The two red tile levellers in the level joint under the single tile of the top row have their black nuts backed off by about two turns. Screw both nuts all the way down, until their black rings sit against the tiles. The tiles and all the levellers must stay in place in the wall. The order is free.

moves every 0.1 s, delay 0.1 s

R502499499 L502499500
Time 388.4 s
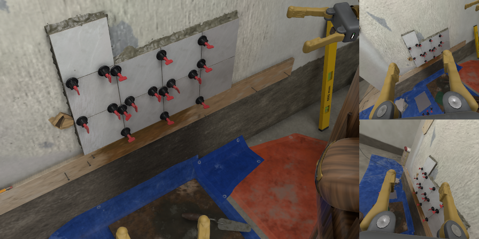C546 R563617433401507486485482597100e616667389 L492623314480507598598507520100e512554220

R502502500 L502502500
R502508500e495509503 L502508500e494512506
R501517500e494518503 L501517499e494520506
R501526500e494525501 L501526499e493529507
R501530500e494527500 L501529499e492532507
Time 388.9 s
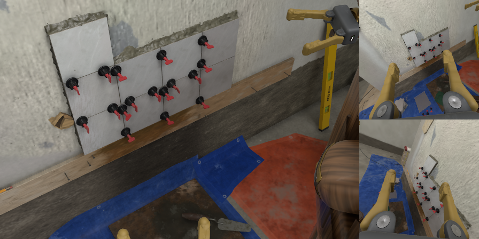C546 R563619433401507486485482597100e616670388 L492625314480507598598507520100e512557220

R502529500e494527500 L502529500e492532507
R502528500e494527501 L502527500e493530507
R502526500e495526503 L502525500e495529506
R501525500e495526504 L501524499e495528506
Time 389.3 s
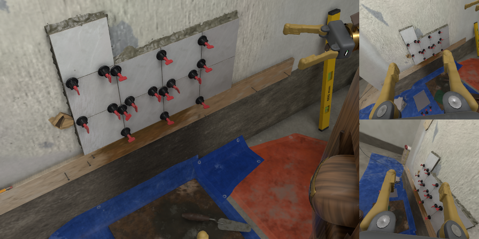C546 R563630433401507486485482597100e615679387 L492635314480507598598507520100e511567220

R501524500e496526504 L501524499e496527506
R501520500e497525508 L501520499e498524505
Re497519509 L502512500e499517505
hold
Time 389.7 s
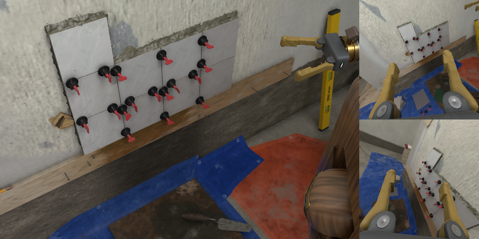C546 R563638433401507486485482597100e615687388 L492644314480507598598507520100e512575220

R502501500
hold
hold
Re490502504
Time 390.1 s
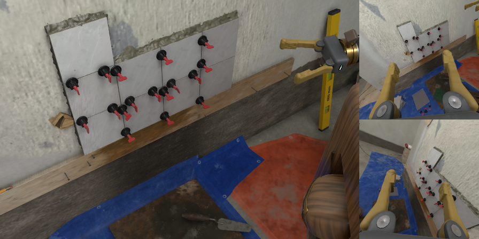C546 R563639433401507486485482597100e616690389 L492645314480507598598507520100e512577220

Re477504508
Re465504512
Re457503514
Re454501516
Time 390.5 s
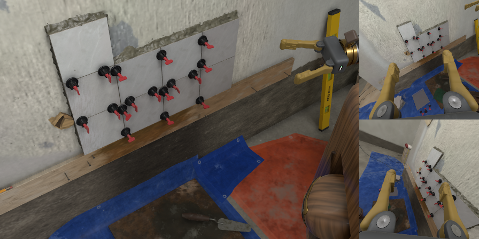C546 R563639433401507486485482597100e611691390 L492645314480507598598507520100e512577220

R502499500501501501460e461501511
R502499501502502503460e476501503
R504498503504504506460
R505499505507506509460
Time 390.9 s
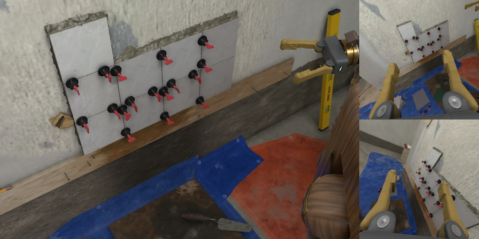C546 R563639433401506487486481597088e599691394 L492645314480507598598507520100e512577220

R505501508509508511467
R505503511511510513500
R505506514512512514500
R505509516513514513500
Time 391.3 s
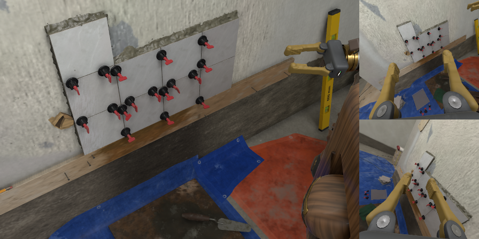C546 R564639435400495496497471596036e594692389 L492645314480507598598507520100e513577220

R503512517513515513500
R502514518513515512500
R500517518513516511500
R498519519512517509500
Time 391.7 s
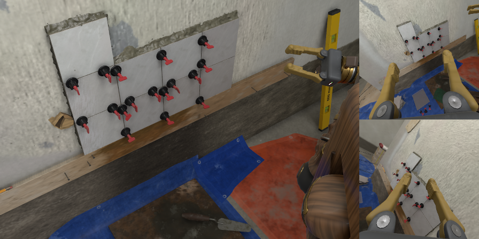C546 R565643441403478510519458589036e583692382 L492645314480507598598507520100e513577220

R495521519512518508500
R492522519512519507500
R488524519511519506500
R485524519511520505500e457481483
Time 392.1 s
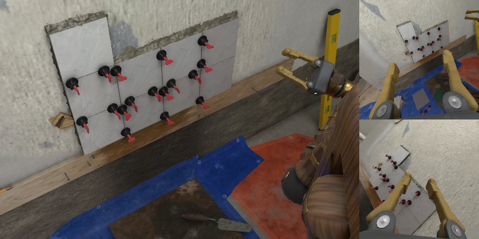C546 R563650448410465525541449576036e572689376 L492645314480507598598507520100e513577220

R481525518510520503500e453477486
R476526517510521502500e448471491
R470525515509521500500e444465495
R464524514508522498500e445461493
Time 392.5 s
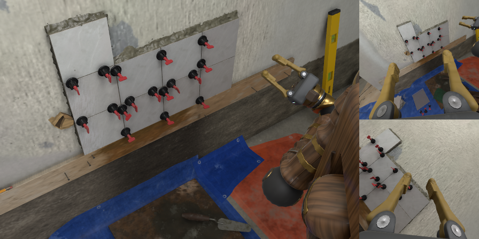C546 R557659454420456541560443557036e558683372 L492645314480507598598507520100e512577220

R458523511506522496500e445454494
R451521508505522494500e445448494
R444518505503521492500e448442494
R439514502502519490500e452437495
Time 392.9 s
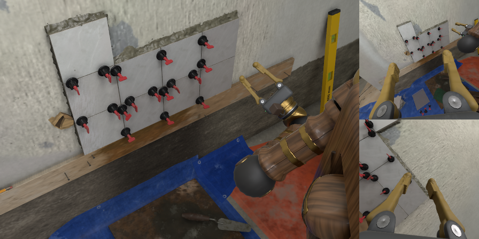C546 R543667458431454556570437534036e540669370 L492645314480507598598507520100e512577220

R437510498500516489500e457433498
R436506495499514488500e463431502
R435502492498512488500e469430504
R435498489497510487500e475429507
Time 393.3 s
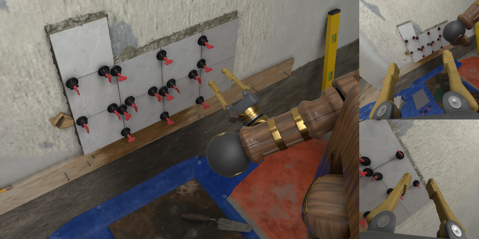C546 R522672458440460569568429518036e525647369 L492645314480507598598507520100e512577220

R435496487496509487500e482434510
R436494486496507487500e487435513
R436492485495506488500e492440517
R437490484495504488500e497445521 Le494503507
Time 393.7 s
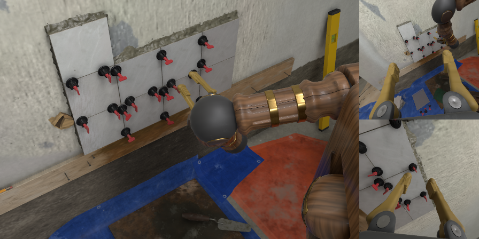C546 R499671454444472578559420513036e517623372 L492645314480507598598507520100e512577220

R438487482494503488500e500453517
R439486482494502488500e502461517
R443487482494502488500e503471511
R448487483495501489500e503480505
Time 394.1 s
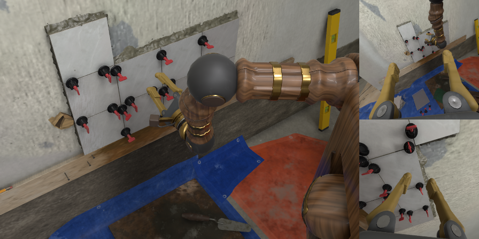C546 R477668447445484582548414516036e517605377 L492645314480507598598507520100e512576220

R456488485495500491500
R463489487496500493500
R471491489496499494500
R478493491497499496500
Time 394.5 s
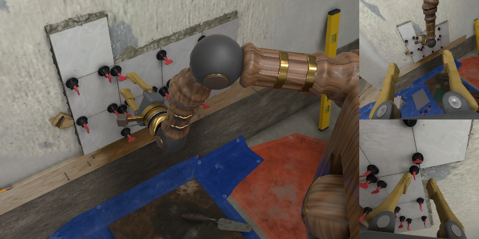C546 R460664442445495583538410520036e518596377 L492645314480507598598507520100e513577220

R486495494498499497500
hold
hold
hold
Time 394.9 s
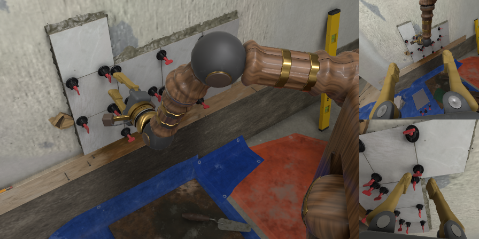C546 R454662440444500583534409522036e518595375 L492645314480507598598507520100e513577220

hold
hold
hold
R503499500
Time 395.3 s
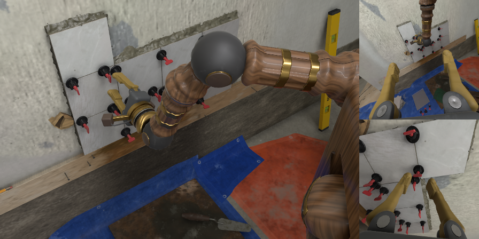C546 R454662439444500583534409522036e518594375 L492645314480507598598507520100e513577220

hold
R503498500
hold
hold
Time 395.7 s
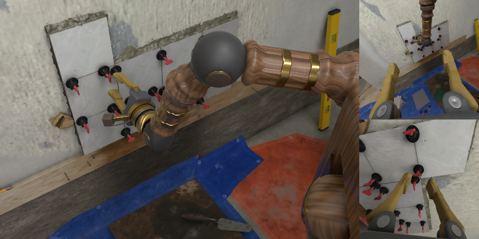C546 R454662440444500583534409523036e518594375 L492645314480507598598507520100e513577220

hold
R500500501502501497496
R498500504504501493500
R494501508507501488500
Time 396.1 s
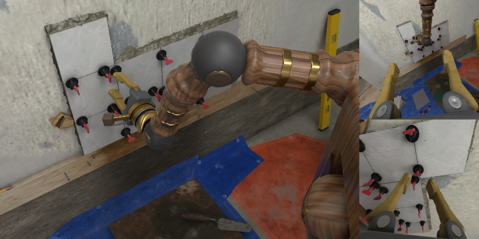C546 R454662440444500583533408522036e518594375 L492645314480507598598507520100e513577220

R491501512510500485500
R489501515511500483500
R489500516511500482500e496522513
R491500515511500482500e497520513
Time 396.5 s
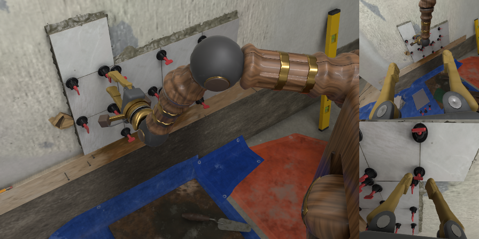C546 R451663443445500583518402512032e518597376 L492645314480507598598507520100e513577220

R492499514511500482500e497520512
R494499513511500482500e498519509
R495499511511500482500e498519507
R497499509512500482500e498519508
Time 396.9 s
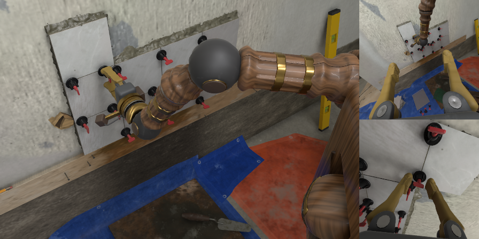C546 R447663448445500584497400498032e517600378 L492645314480507598598507520100e512577220

R497498506511500483500e498518505
R499499505510500485500e498518506
R500499503508500488500
R501499501505500492500
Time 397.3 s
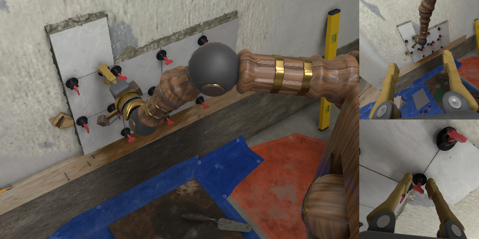C546 R445663451445500584477404485032e517602378 L492645314480507598598507520100e512577220

hold
hold
hold
hold
